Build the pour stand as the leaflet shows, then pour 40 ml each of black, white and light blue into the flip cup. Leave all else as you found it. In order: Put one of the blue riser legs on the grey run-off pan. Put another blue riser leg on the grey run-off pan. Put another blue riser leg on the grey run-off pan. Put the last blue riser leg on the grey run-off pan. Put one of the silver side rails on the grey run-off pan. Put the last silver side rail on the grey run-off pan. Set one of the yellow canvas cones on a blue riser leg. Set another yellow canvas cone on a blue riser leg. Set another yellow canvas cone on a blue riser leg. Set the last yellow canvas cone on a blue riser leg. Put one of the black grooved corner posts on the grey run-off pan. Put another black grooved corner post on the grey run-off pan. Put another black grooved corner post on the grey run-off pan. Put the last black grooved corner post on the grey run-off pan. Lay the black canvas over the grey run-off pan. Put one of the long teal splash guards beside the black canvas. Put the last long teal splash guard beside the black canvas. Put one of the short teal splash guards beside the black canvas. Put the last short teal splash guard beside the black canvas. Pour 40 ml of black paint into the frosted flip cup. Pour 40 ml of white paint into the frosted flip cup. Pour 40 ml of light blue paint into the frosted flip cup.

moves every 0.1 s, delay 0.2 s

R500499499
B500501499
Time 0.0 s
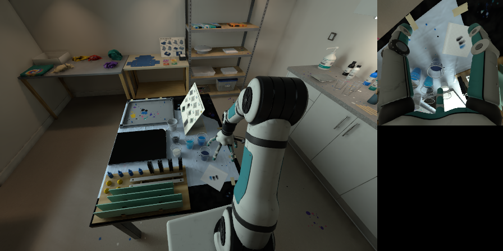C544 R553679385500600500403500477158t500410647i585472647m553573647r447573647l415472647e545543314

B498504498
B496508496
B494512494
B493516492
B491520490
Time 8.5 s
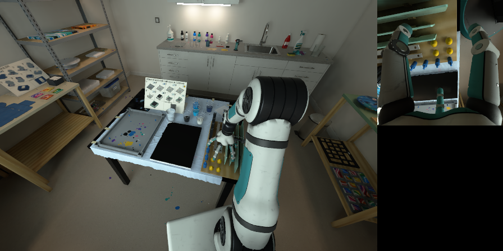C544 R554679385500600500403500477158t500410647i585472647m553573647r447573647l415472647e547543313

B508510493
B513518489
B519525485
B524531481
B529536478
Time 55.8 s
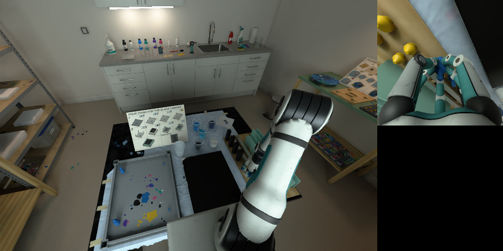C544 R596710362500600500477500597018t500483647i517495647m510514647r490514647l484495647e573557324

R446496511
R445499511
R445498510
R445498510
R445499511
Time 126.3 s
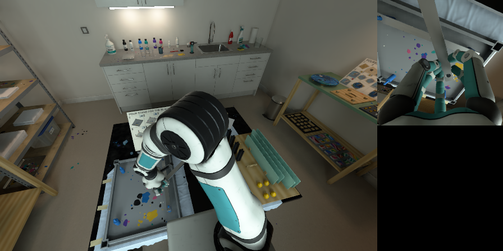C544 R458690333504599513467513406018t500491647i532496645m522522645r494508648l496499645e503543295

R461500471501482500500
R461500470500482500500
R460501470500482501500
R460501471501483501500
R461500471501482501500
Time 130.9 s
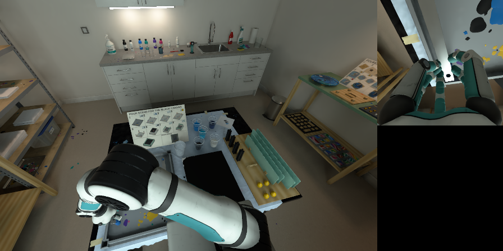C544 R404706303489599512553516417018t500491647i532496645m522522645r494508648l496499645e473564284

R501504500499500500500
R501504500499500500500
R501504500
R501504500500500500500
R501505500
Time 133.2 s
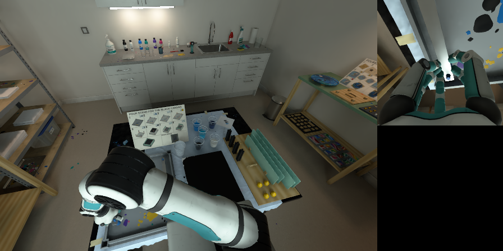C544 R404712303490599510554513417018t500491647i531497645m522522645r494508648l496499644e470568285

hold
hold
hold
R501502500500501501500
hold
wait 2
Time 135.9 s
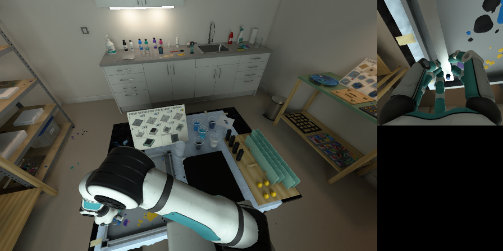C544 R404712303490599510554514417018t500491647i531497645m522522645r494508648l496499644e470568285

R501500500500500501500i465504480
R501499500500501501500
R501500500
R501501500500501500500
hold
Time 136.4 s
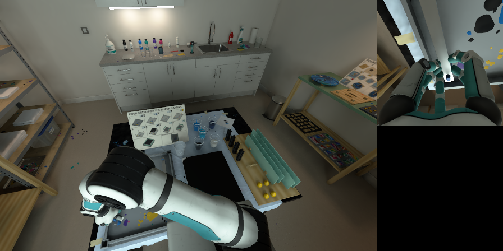C544 R404713303490599509555513417018t500491647i531497645m522521644r494508648l496499645e470568285

R501501500501501501500
R501501500501502501500
hold
R501502500500501500500
R501502500500501500500
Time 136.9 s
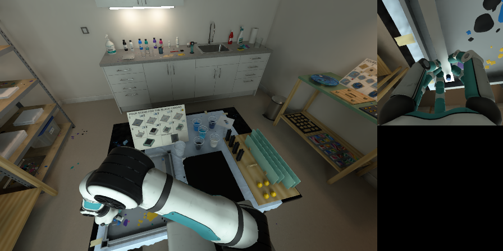C544 R404713303490599509553513416018t500491647i531497645m523521644r494508648l496499644e470569285

R501501500
R501501500501502501500
R501501500501501501500
hold
R501502500500499500500
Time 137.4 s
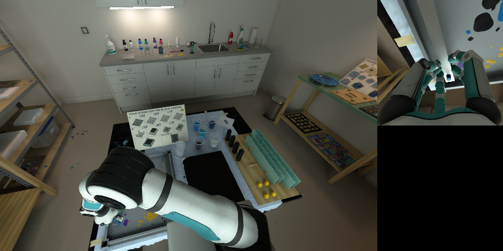C544 R404713303490599509551513415018t500491647i531497645m523520644r494508648l496499644e470569285

hold
R501501500500499501500
hold
R501501500501499501500
hold
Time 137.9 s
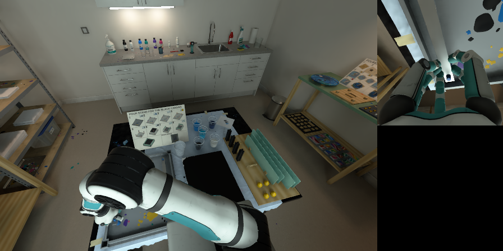C544 R404713303490599509553513416017t500491647i531497645m523521644r494508648l496499644e470569285

hold
R501499500
hold
hold
hold
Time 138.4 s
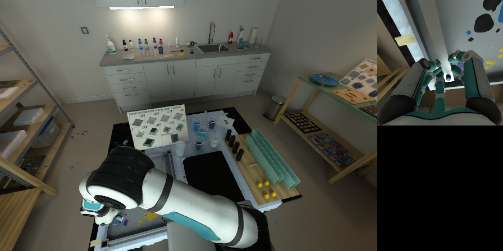C544 R404713303490599509553513416017t500491647i531497645m523521644r494508648l496499644e470568285

R501499500
hold
Rl528510472
Rt500525480r523470467
R501499500500500500500i466507480m478476482r524470468l528510473
Rt500517485i471505484m481480486r520476476l520509480
Rt500495496i486501494m490492495r506496491l496502495
R501499499t500477500i501496500m499504501r492517498l471494502
Rt500473502i505495502m501508503r490522500
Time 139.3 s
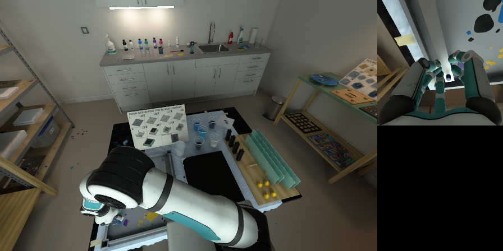C544 R404713304490599509553513416018t500490646i531497645m523520644r494508648l496499644e470568286

Rt500474502i506494502m502509503r489525501l472495505
Rt500488501i505493502m500509502r490520500l486496502
Rt500498500i502493501m498505501r493509500l493497501
Rt500499500i498497500m497501500r498500501l500498500
R501491500t500503500i494501500m496496500r503493501l505500500
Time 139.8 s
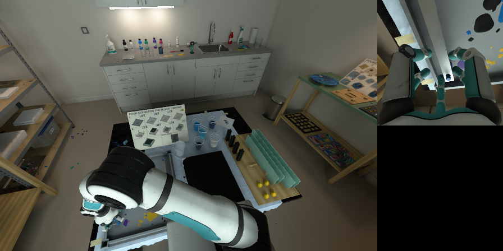C544 R404713303490599509553513416061t500459647i536491647m524529647r481532646l465492647e470568285

R501480500t500506500m497495500r506490501l505500500
R509475501500504500500t500510500i499501499m497495499r502495500l505501500
R521478502500510500500t500505500m500499500r502495500l504500500
R531486504499515500500t500504500m501501500
R536494505499518499500t500503499i491503498m495494498r505493498l506501498
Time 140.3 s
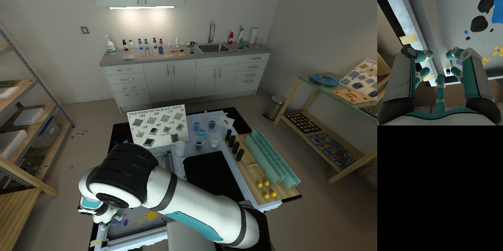C544 R405706304490599509551513415051t500465647i532489647m520527647r482527647l468491647e474564285

R538499505499519499500t500501500i499500500m499499500r500499500l501500500
R539500505500520499500t500501500i498500500m499498500
R539499504500519499500t500501500i499500500m499499500r500500499l501500500
R539499504499519499500t500501500i499500501m500501500r499502500l499499500
R539499505499519500500i498501500m500500501r499501500
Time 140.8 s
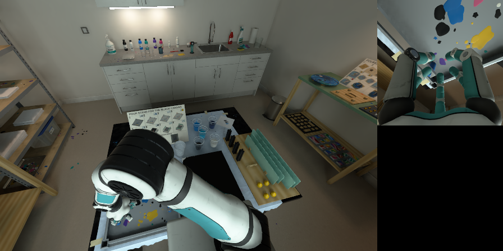C544 R423703306494599511522512403044t500469646i531490646m518524646r483523647l472491646e482555286

R539500505499519500500i499500500m501500500
R538499505500519500500
R538499506500520499500
R536499508499519499500
R533500509499519500500
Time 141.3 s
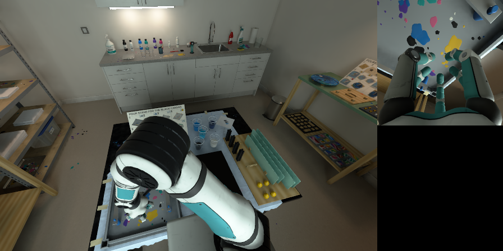C544 R444703309498599511487511401044t500470646i529490646m518524647r483524646l471490646e489550288

R531500511499519500500
R529499513500519500500
R526499515500519500500
R524499517499519500500
R525499519499519499500
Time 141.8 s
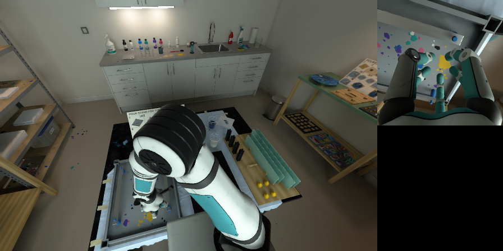C544 R461703314501600509453509412044t500470646i529490646m518524646r483524646l471490646e495547292

R525499520500519500500
R526499522500519500500
R528499523500519500500
R530499525500519500500
R532499526500519500500
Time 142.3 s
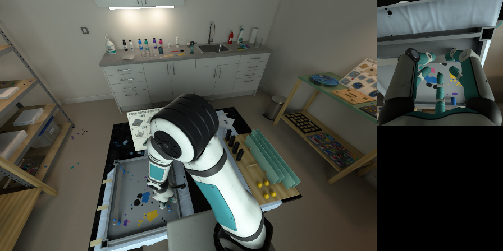C544 R473703325504600507425508434044t500470646i529490646m518524646r483524646l471490646e501546299

R534499527500519500500
R537499526500520500500
R541499525500520500500
R544499523500519501500
R548499521500518501500
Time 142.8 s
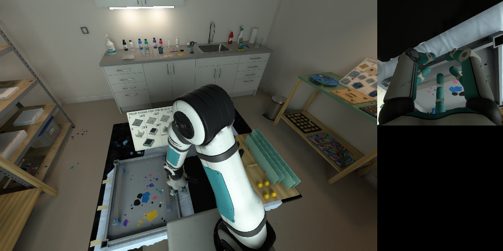C544 R490703339506600504407507464044t500470646i529490646m518524646r483524646l471490646e510545308

R551499520500518500500
R554499517500519500500
R555499514500518500500
R556499511501518500500
R556499508501518499500
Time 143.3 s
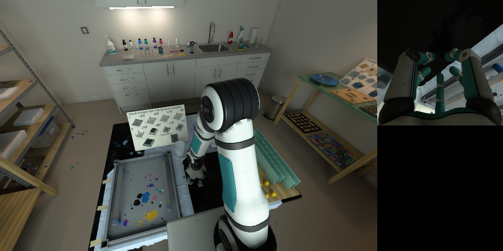C544 R516703350505600501400505498044t500470646i529490646m518524646r483524646l471490646e525545315

R556499503500519499500
R556499499500519500500
R557499495500519500500
R556499491500519500500
R553499489500519500500
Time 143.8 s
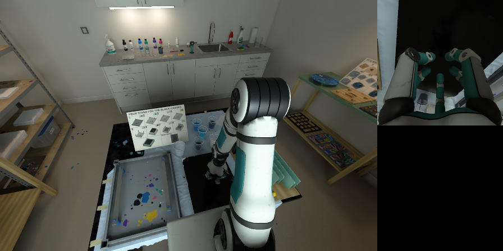C544 R545703354504600500405504532044t500470646i529490646m518524646r483524646l471490646e542545318

R550499487500519499500
R546500485500519499500
R542500484501519500500
R539499483501519500500
R536499481500519500500
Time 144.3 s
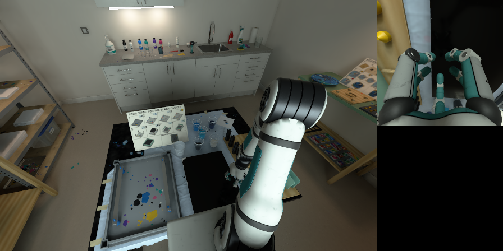C544 R572703348503600499422503563044t500470646i529490646m518524646r483524646l471490646e557545315

R533499481500519500500
R531499483500519500500
R531499485500519499500
R531500487500519499500
R530500489500519500500
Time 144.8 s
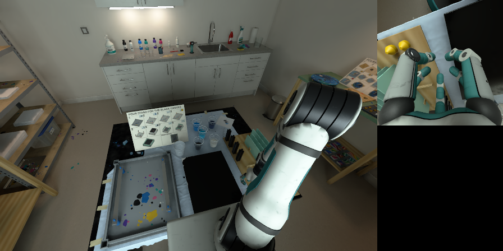C544 R591703339501600499449501586044t500470646i529490646m518524646r483524646l471490646e568546310

R530499492500520500500
R530499494501520500500
R530500495501519500500
R528506496500517500500
R523514496500515500500
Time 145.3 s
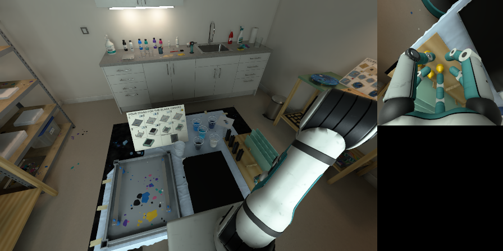C544 R607703334500600500483500599044t500470646i529490646m518524646r483524646l471490646e577547306

R515517498500509499500
R506516499500504499500
R500511500
R499506499
hold
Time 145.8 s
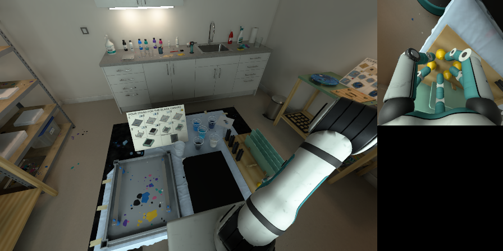C544 R617710333500600500505500600044t500470646i529490646m518524646r483524646l471490646e585554307

hold
R499500500
hold
hold
hold
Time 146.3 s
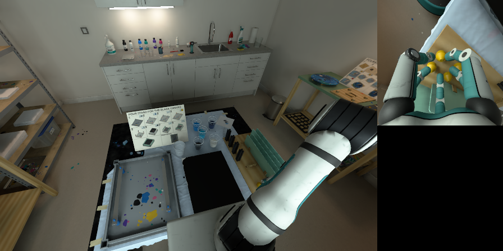C544 R617712333500600500505500600044t500470646i529490646m518524646r483524646l471490646e586555308

hold
hold
R498499499
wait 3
R498513499
R497525498
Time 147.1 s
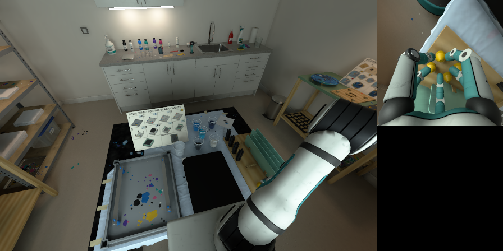C544 R616711333500600500505500600044t500470646i529490646m518524646r483524646l471490646e586555308

R497527498500500501500
R498519500
R499510500
hold
Rt500501500m499500500r500499500l501501500
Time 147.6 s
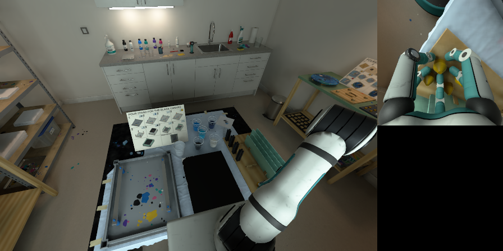C544 R615722333499600500505500600044t500470646i529490646m518524646r483524646l471490646e591562313

Rt500505500i496502500m497497500r502496500l504502500
Rt500508500i493503500m495494500r505494500l507503500
Rt500510500i490503500m494491500r506492500l510503500
Rt500503500i494502500m496495500r503496500l506502500
Rt500506497i492503496m495493496r505493496l508502496
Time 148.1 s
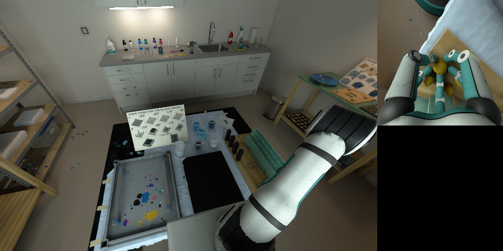C544 R616722333500600500505500600033t500476646i524492646m515520646r486520646l476492646e592562313

Rt500511494i485505491m491488491r510487491l515505491
Rt500514492i481506488m488484488r512483488l519506488
Ri482506490m489485490r512484490l518506490
Rt500513494l518505490
Rr512485490
